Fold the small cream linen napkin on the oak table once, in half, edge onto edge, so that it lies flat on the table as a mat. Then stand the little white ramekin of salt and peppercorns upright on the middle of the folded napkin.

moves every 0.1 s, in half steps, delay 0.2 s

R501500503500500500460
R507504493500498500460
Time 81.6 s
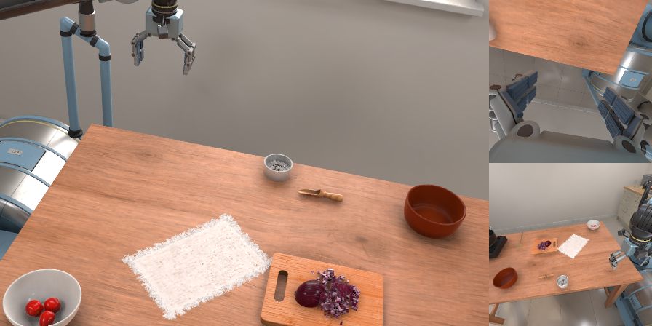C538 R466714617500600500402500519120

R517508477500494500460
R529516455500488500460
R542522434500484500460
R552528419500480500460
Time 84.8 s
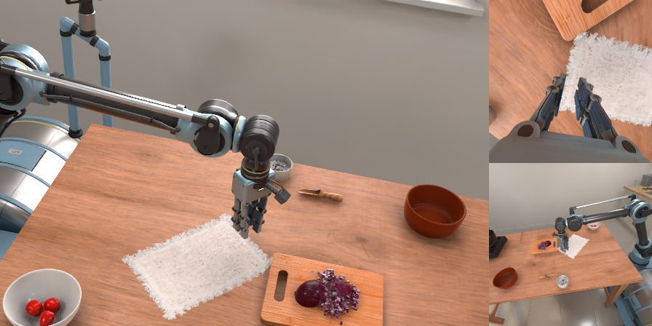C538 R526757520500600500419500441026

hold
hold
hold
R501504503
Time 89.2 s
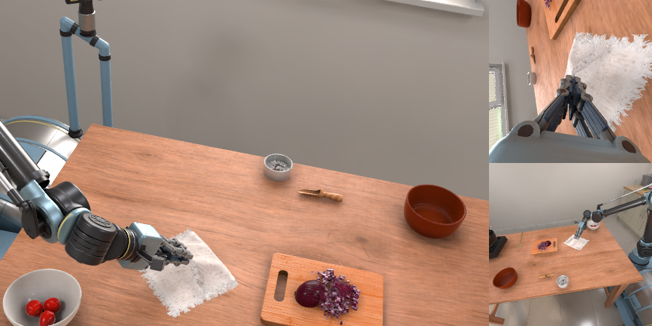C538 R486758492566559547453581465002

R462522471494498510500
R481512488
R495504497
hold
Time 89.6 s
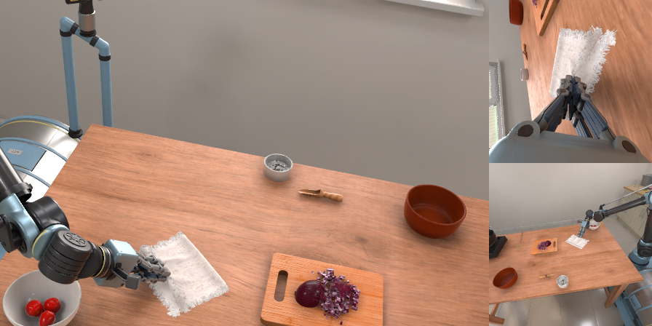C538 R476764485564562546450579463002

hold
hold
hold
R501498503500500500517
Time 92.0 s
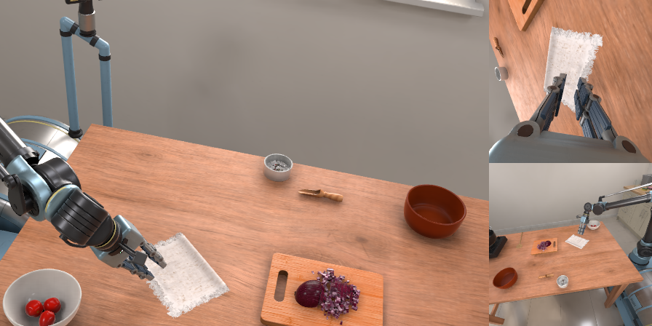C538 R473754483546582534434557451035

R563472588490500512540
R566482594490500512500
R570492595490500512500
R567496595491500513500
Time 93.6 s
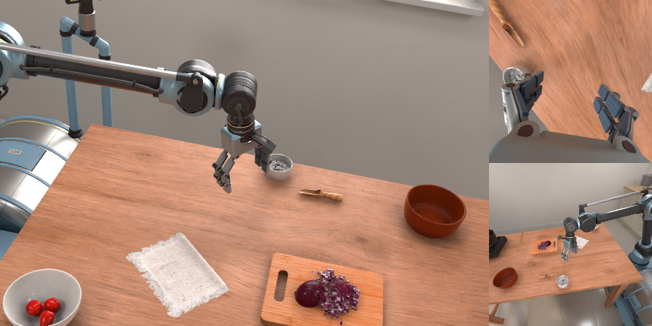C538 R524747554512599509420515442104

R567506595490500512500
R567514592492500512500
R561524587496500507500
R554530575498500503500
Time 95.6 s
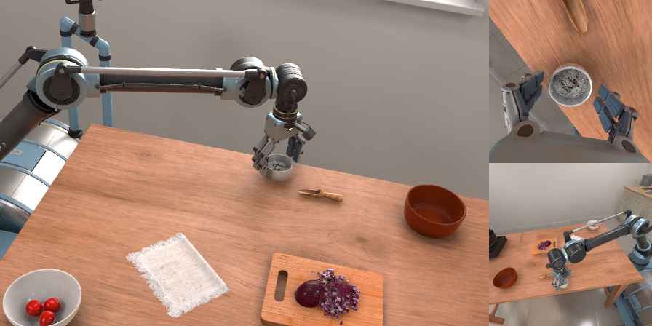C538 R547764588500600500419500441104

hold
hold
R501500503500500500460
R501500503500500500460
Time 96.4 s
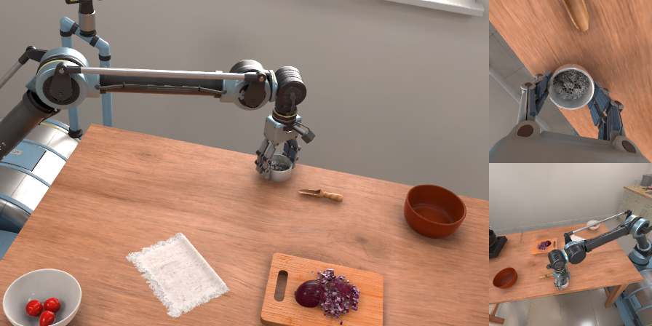C538 R547765588500600500419501441078

R502500501500500500490
hold
hold
hold
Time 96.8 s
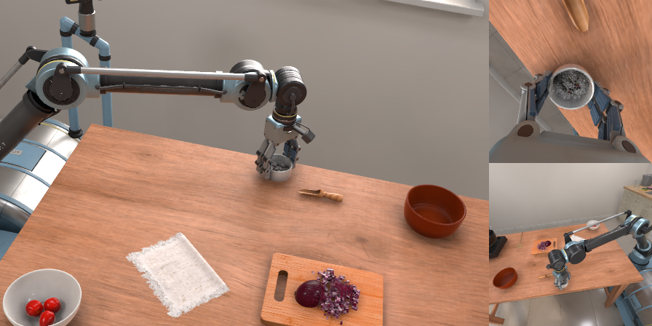C538 R547765588500600501419501441078

hold
hold
hold
hold
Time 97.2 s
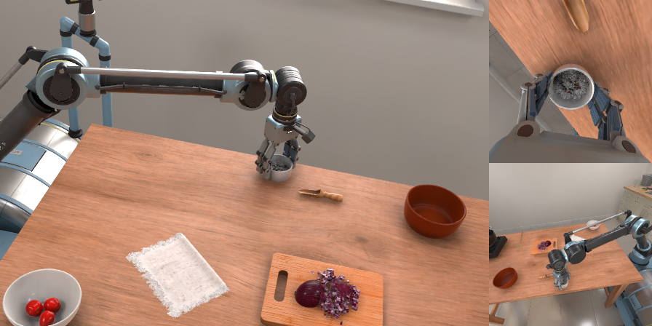C538 R547765588500600501419501441078

hold
R500488500
R497472498
R492450490
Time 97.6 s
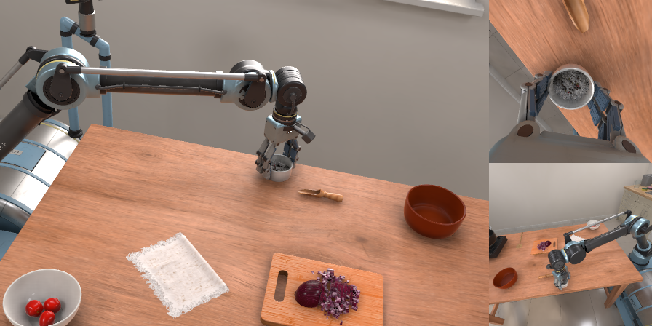C538 R547765588500600501419501441078

R485438479
R471444456
R459458434
R448476417
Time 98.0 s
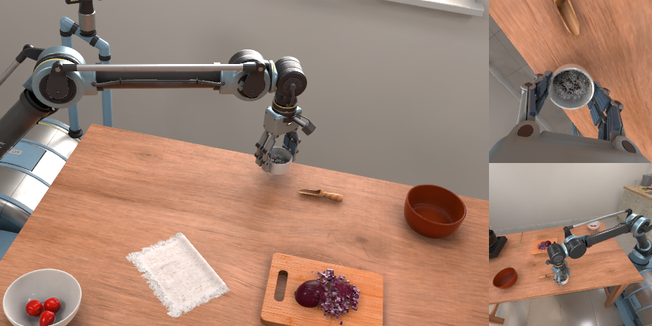C538 R545756584500600501419501441078

R445488412
R441496410
R441496410
R443498411
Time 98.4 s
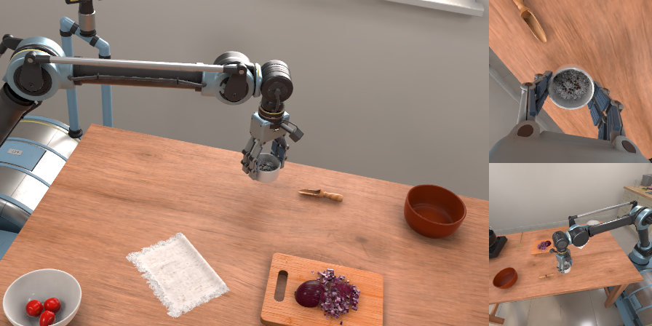C538 R535752568501600501419501441078

R443498411
R444498410
R442496408
R443496411
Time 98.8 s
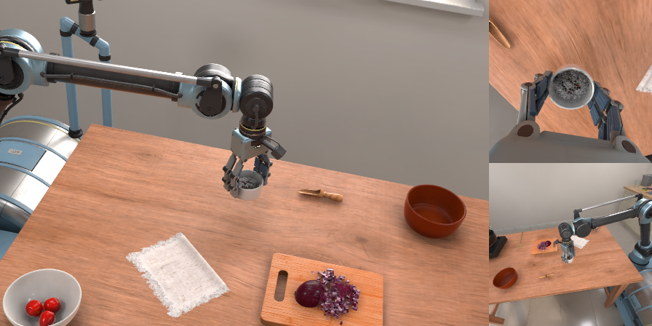C538 R523752549501600501419501441078

R443496411
R443496411
R444498410
R443498411
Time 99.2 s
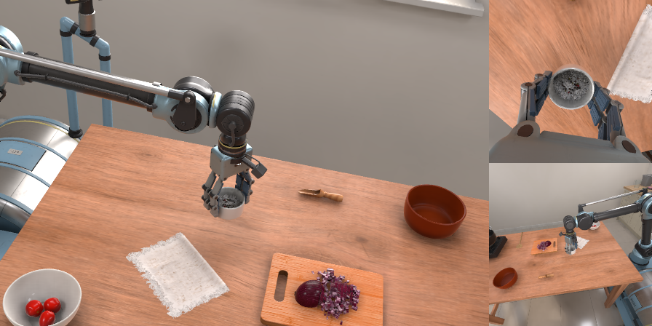C538 R511751531501600501419501441078

R443498411
R443496411
R445498412
R446510413
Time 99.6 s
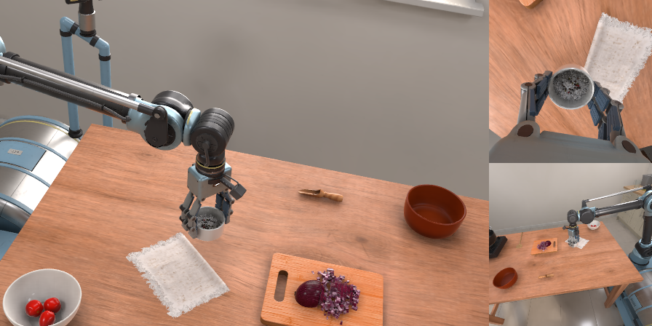C538 R500752513501600501419501441078

R451524421
R462542440
R474550462
R487548482
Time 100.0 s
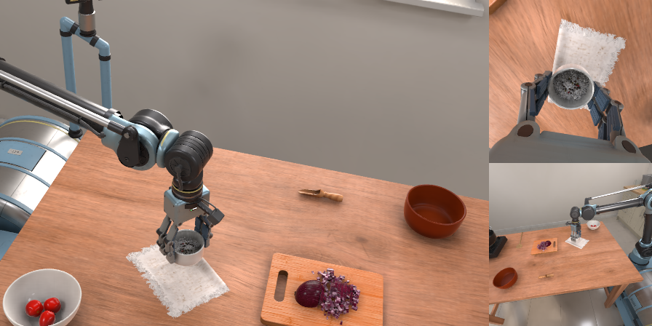C538 R489755496501600501419501441078

R494536491
R500520500
R502510501
R501502503
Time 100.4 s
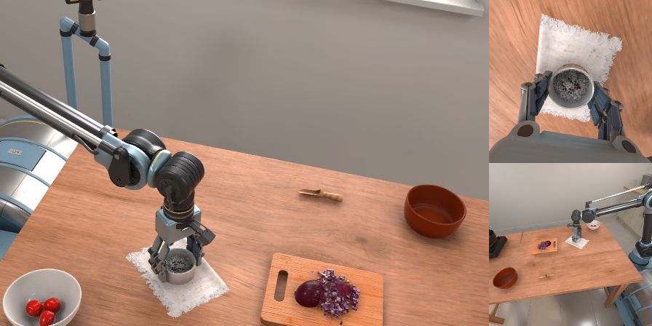C538 R486764491501600501419501441078

hold
hold
hold
hold
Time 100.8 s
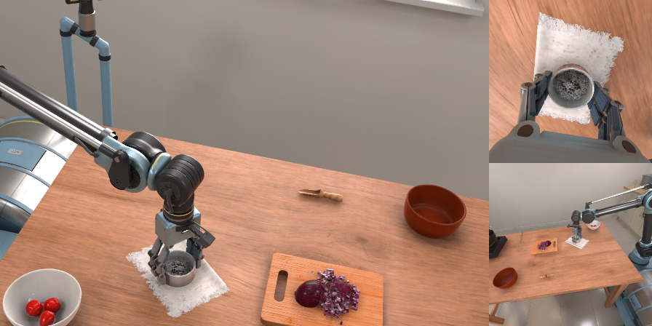C538 R486765491500600501419501441078

hold
hold
R501496503
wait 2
R501498503
hold
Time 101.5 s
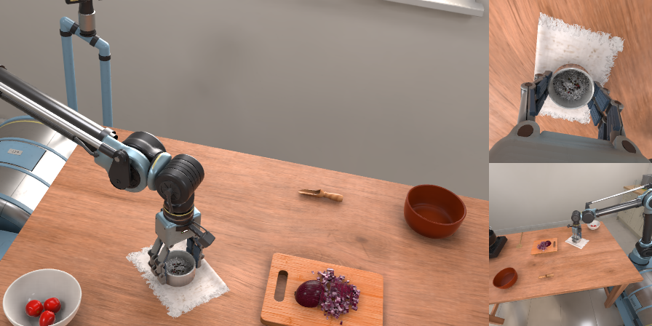C538 R487765492500600501419501441078

hold
R501500503
R501502503
R501504503
R501498503
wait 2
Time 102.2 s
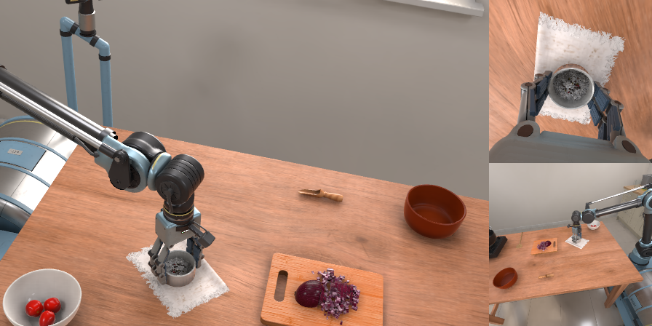C538 R487765492500600501419501441078

hold
hold
hold
R501498503500500500526
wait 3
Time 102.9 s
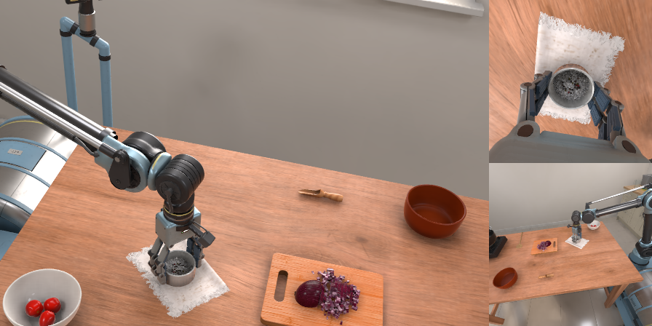C538 R487765492500600501419501441085

R500500500
hold
R502496501
R501480503
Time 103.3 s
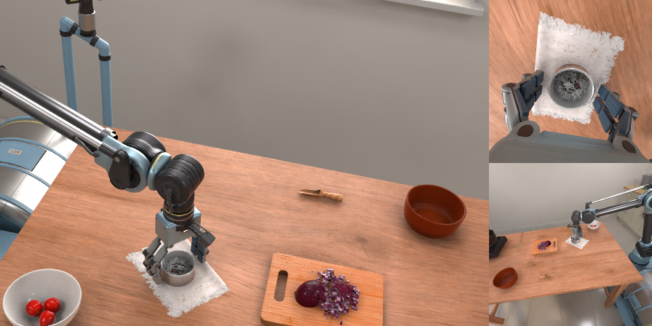C538 R487765492500600501419501441104

R501460503
R501432503
R502414504
R501402503
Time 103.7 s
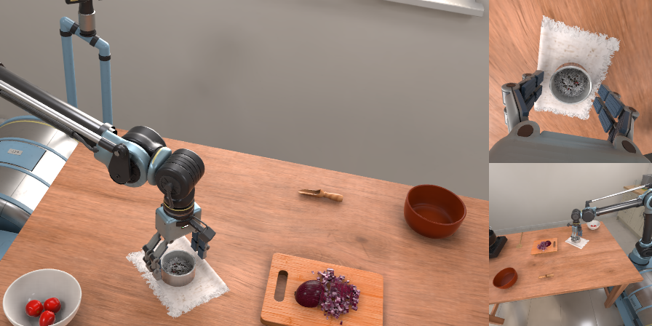C538 R487760492500600501419501441104

R501406503
R501422503
R502446504
R501472503
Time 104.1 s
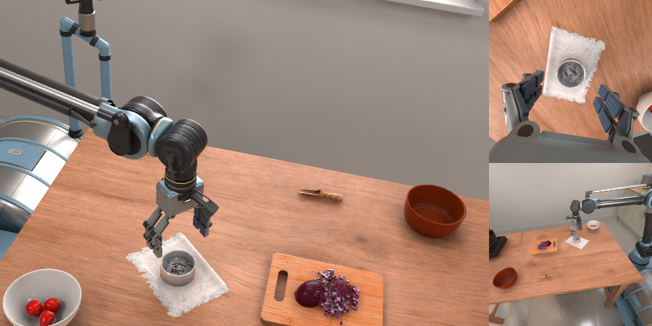C538 R487741492500600501419501441104

hold
hold
R501498503
hold
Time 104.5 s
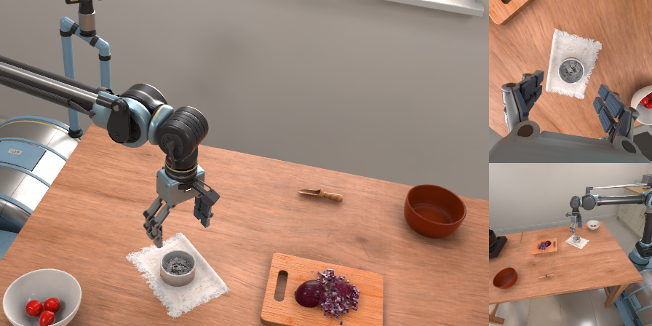C538 R487736492500600501419501441104

hold
hold
hold
hold
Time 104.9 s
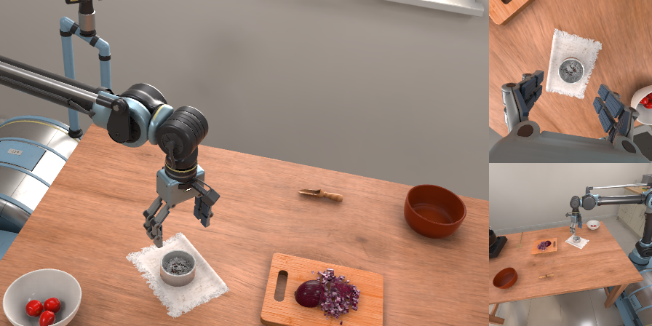C538 R487736492500600501419501441104

hold
hold
hold
hold
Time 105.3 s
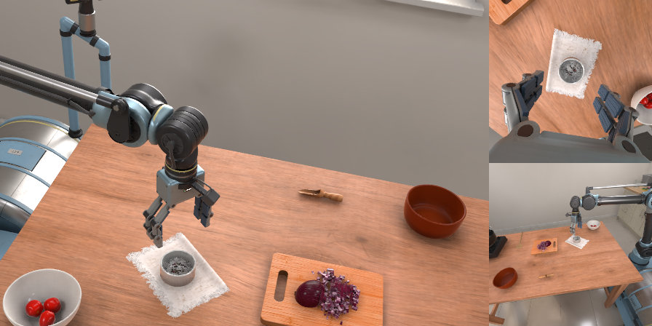C538 R487736492500600501419501441104

done
